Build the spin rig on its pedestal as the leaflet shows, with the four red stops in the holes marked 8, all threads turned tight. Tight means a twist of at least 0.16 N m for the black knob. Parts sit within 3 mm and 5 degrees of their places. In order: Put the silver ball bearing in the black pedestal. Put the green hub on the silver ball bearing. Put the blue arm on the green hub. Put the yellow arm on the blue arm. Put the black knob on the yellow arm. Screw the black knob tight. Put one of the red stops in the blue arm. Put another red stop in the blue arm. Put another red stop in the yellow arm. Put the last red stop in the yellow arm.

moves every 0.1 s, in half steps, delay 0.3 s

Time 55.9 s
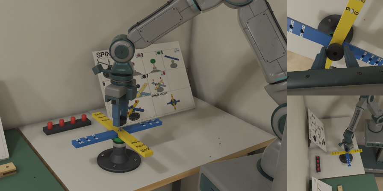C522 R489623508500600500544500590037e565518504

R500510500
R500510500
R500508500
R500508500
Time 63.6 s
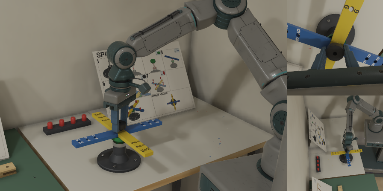C522 R488627508500600500450500414037e567536533

R502500500500582500500
R502500500500610500500
R502500500500618502500e497470462
R500500500500620502500
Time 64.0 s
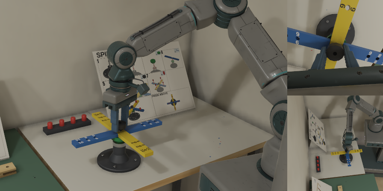C522 R488627508500600500436500423036e567535532

R500498500502618502500
R500498500502618502500
R500498500500618502500
R498498500500618502500
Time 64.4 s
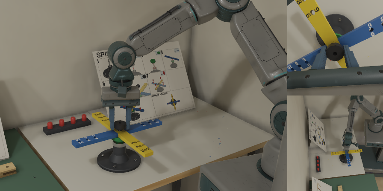C522 R489627508500600499400500494036e566529525

R498498500502618502500
R498498500502618502500
R496496501502618502500
R496496501502618502500
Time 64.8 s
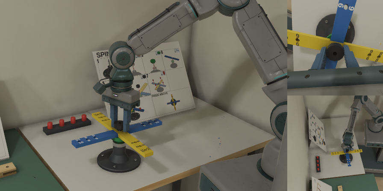C522 R489627508501600499427501569036e565524516

R496496501502618502500
R496496503502618502500
R496496503502618502500e496490468
R496496503502618502500
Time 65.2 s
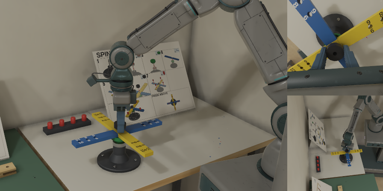C522 R489628508501600499501501600036e563521508

R496496503502618502500
R496494503502620502500
R497494505502620500500
R497494505502618500500
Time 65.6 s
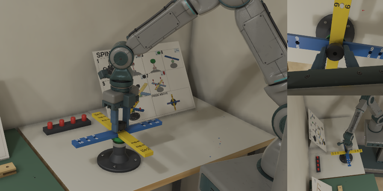C522 R489628507500600499574501567036e562519502

R499494504502618500500
R499494504502618500500
R499494504502618500500
R499494504502618500500
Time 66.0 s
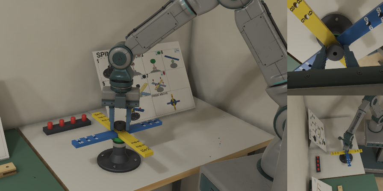C522 R489628507500600499600500490036e560518495

R500494502500618500500
R500494502500618500500
R500494502500616500500
R500492502500582500500
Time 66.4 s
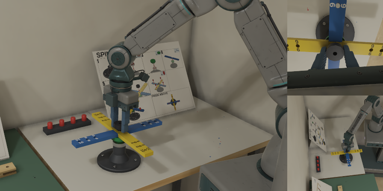C522 R488628508500600500560500420036e558517489

hold
R500492502500508500500
hold
hold
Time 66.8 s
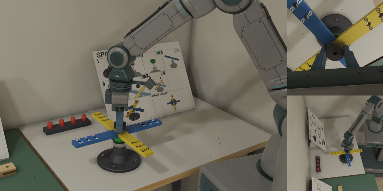C522 R488628508500600500498500400036e557517484

R502500500
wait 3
R502500500500500500512
hold
hold
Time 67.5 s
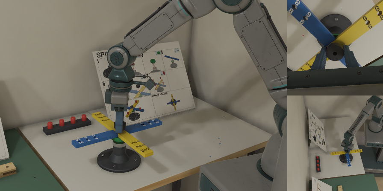C522 R488628508500600500497500400036e556517483

R500500500
R500498500500488500500
R500496500500448500500
R500494502500408500500
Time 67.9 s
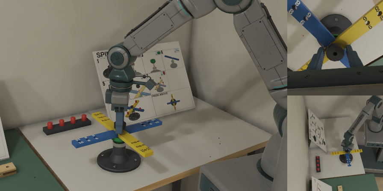C522 R489628508500600500497500400048e557517483

R500496502500386498500
R500498500500382498500
R500500500500382500500
R500500500500382500500
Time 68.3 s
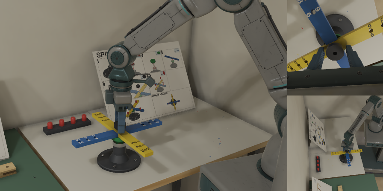C522 R488627508500600500529500404048e557517485

R502500500500382500500
R500500500500382500500
R500500502500382500500
R500500502500382500500
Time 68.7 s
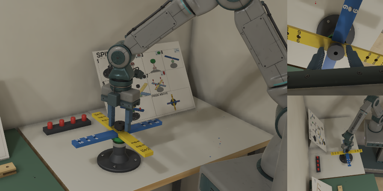C522 R488627508500600500590500456048e559517491

R500500500500382500500
R502500500500382498500e509506537
R502500500500382498500
R500500500500382500500
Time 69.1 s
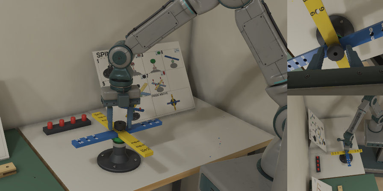C522 R488627508500600500593500537048e561518497

R500500500500382500500
R500500500500382500500
R500500500500382498500
R500502500500382498500
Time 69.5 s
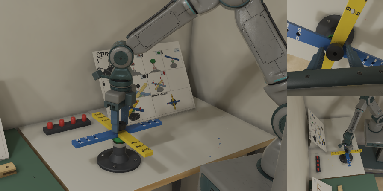C522 R488627508500600500536500593048e562519504

R500500500500382500500
R500500500500384500500e510518543
R502500500500384500500
R502502500500382498500
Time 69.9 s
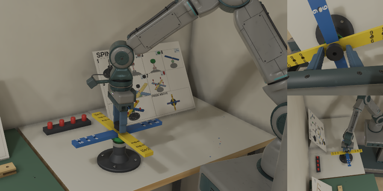C522 R488627508500600500456500590048e563521510

R500502500500382498500
R500500500500382498500
R500500500500382500500
R500500500500382500500
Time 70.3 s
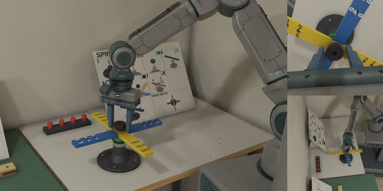C522 R489627508500600500404500529048e565525519

R500502500500382498500e504536546
R500502500500392498500
R500500500498432500500
hold
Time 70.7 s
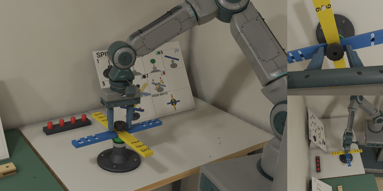C522 R488627508500600500414500449048e566530527

R500500500500496500500
R500500500500500500460
R500500500500500500460
R502500500500502500460
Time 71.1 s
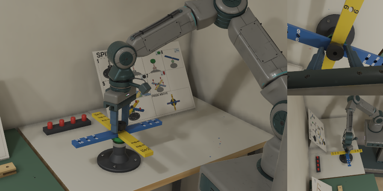C522 R488627508500600500450500414048e567535533

hold
R502500500500510500500
R502500500500550500500
R502500500500592500500
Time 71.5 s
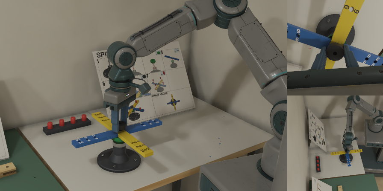C522 R488627508500600500450500413036e567535533

R502500500502616500500
R500498500502618502500
R500498500502618502500
R500498500502618502500
